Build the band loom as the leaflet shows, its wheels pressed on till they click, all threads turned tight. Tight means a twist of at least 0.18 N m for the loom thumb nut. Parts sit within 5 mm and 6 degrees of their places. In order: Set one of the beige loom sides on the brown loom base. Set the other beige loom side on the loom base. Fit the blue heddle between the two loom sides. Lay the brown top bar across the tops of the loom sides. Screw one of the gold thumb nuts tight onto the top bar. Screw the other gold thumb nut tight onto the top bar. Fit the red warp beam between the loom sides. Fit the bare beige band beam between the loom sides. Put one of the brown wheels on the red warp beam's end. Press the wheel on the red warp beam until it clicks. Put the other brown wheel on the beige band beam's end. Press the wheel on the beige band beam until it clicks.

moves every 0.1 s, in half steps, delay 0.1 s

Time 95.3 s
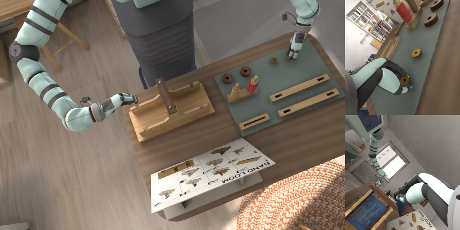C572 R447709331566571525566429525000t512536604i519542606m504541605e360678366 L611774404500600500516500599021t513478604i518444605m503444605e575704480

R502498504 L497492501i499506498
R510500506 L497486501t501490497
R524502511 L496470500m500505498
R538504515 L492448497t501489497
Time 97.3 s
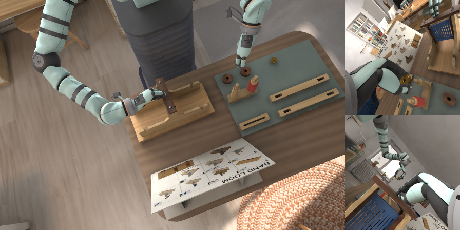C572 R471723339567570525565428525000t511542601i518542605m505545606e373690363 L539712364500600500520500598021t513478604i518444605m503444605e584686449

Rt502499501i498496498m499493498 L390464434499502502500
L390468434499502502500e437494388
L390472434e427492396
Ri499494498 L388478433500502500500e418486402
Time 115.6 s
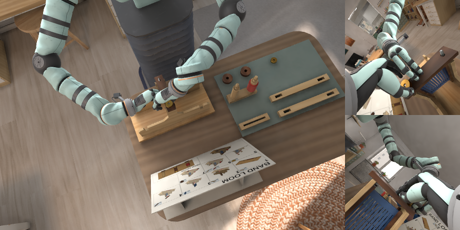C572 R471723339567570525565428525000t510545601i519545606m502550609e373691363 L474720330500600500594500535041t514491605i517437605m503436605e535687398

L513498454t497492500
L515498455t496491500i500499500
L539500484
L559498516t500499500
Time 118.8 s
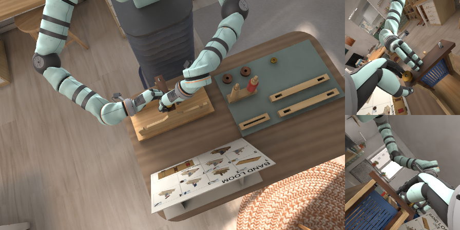C572 R471723339568569525565428525000t510545601i519545606m502550609e373691363 L481720328500600500594500535037t512485604i518434605m503437605e537686398

L494498532500500500500
L487498546i501505500
L485500545i501508500
L462502518i501510499
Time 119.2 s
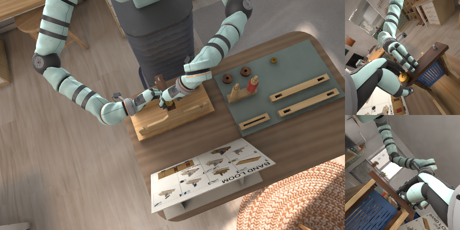C572 R471723340568569525565428525000t511545601i519546607m503550609e373691363 L480720334500600499594500535040t512485604i518433606m502431606e541687400

L446500484i500504499
L465500470
L498500463
L509498456i500497501
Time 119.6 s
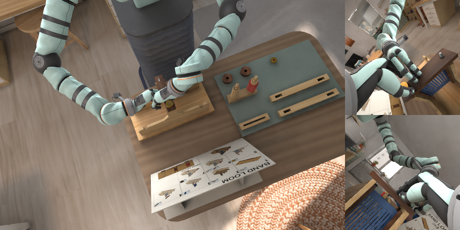C572 R471723339568569524564428525000t510545601i519546607m502550609e373691364 L473721331499600500594501535038t515489605i518440605m503437605e535686397

L513498458t496494500i500497501
L534498484t494491500
L557498515t497492499
L537498535t500498500
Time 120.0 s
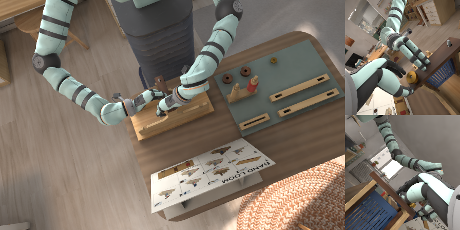C572 R471723339568569525565428525000t510545601i518545606m502550609e373691363 L479721325500600500594500535035t512485605i518437606m503437605e532683395

L501498543t501501500
L486500548
L485500542i501508499
L460500517i501509499
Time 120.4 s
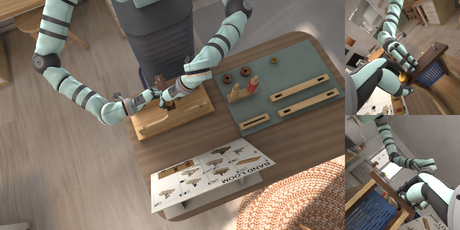C572 R471723340568569525565428525000t511545601i519546607m503550609e373691363 L480721334500600499594501535040t512484605i517433606m502431606e541688400

L446500484m502507498
L465500470m500502499
L498498463i501499500
L509498456i500498500
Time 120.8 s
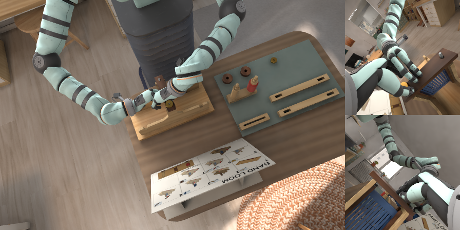C572 R471723339568569524564428525000t510545601i519546607m502550609e373691364 L473721331499600500594501535036t516487605i518440605m504437605e535687398

L510498459t494496499i500498500
L512498496t492492499i500498500
L519498534498496499500t495491499
L517498532500472500500t498494499
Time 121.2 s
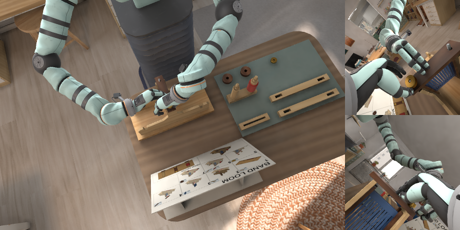C572 R471723339568569525565428525000t510545601i518545606m502550609e373691363 L476721327500600500594500535036t511486604i518437605m503437605e532684396

L509498513500448500500t501498500
L502498501500440500500t502501500
L501498498502442501500
L501498498502464501500
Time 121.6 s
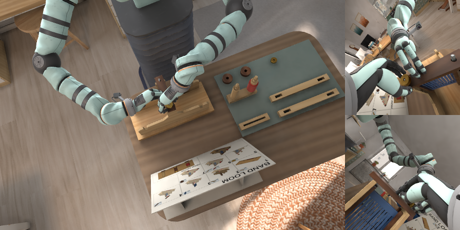C572 R471723339568569525565428525000t510545601i518545606m502550609e373691363 L478721330500600500574500567034t511483604i518437605m503437605e541688400

L501498498500488500500t501501500
hold
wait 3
L499500502
hold
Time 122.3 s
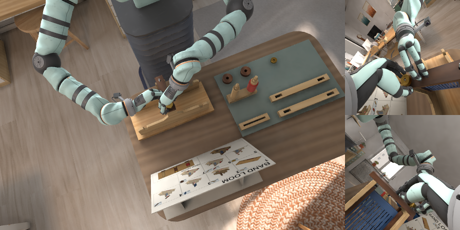C572 R471723339568569525565428525000t510545601i518545606m502550609e373691363 L478721330500600500566500575035t513484604i518437605m503437605e542688400

hold
hold
L503496499500526500500e494502498
L502494501500554500500
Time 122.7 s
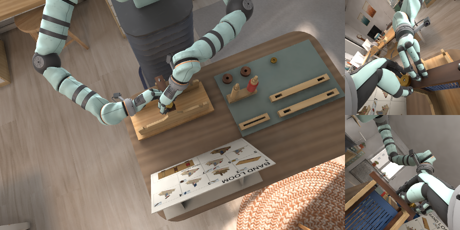C572 R471723339567569525565428525000t510545601i518545606m502550609e373691363 L477721330500600500569500573035t513484604i518437605m503437605e542688400

L502494501500562500500
L507494497500558500500
L525496487500536500500
L538498482500514500500
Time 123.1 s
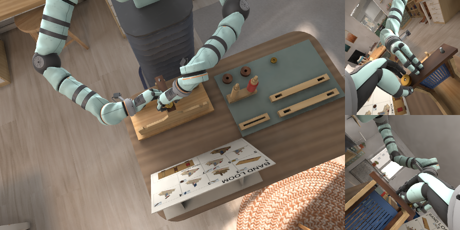C572 R471723339567569525565428525000t510545601i518545606m502550609e373691363 L479720330500600500593500537035t513484604i518437605m503437605e538686398

L519498503500502500500i499501500
L497500531i499506500
L490500546i500508500
L486500544i500510500
